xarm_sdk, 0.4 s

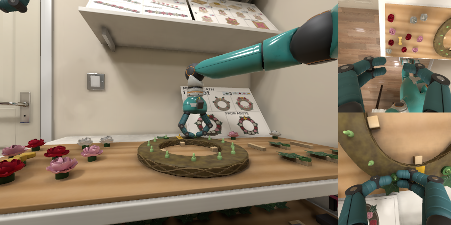R 628 -183 891, 0 1 -100, 9 100 1, 9, tips 0 -14 129, 12 12 130, -12 12 131. L 480 284 1179, 0 0 -100, 0 -100 0, 32, tips 0 25 130, 12 -24 131, -12 -24 131. Base. Head -9 0. Camera 184 -15 981, 99 -16 0, -16 -99 0
right.set_servo_cartesian([628.4, -182.9, 890.5, 179.6, -0.2, 174.9])
right.set_gripper_position(59)
right.move_thumb(0.0, -14.3, 129.1)
right.move_index(11.5, 11.5, 130.2)
right.move_middle(-11.5, 11.5, 131.0)
left.set_servo_cartesian([480.0, 284.3, 1178.5, 180.0, 0.0, 0.1])
left.set_gripper_position(218)
left.move_thumb(0.0, 25.4, 129.6)
left.move_index(11.5, -24.1, 130.6)
left.move_middle(-11.5, -24.1, 130.6)
base.move(0.0, 0.0, 0.0)
head.move(-9.4, 0.0)

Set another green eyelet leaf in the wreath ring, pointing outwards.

right.set_servo_cartesian([628.4, -183.0, 890.6, 179.6, -0.2, 174.9])
right.set_gripper_position(132)
right.move_thumb(0.0, -20.0, 129.1)
right.move_index(11.5, 17.7, 130.3)
right.move_middle(-11.5, 18.7, 131.0)
left.set_gripper_position(219)
left.move_thumb(0.0, 25.1, 130.0)
left.move_index(11.5, -24.1, 130.5)
left.move_middle(-11.5, -24.1, 130.5)
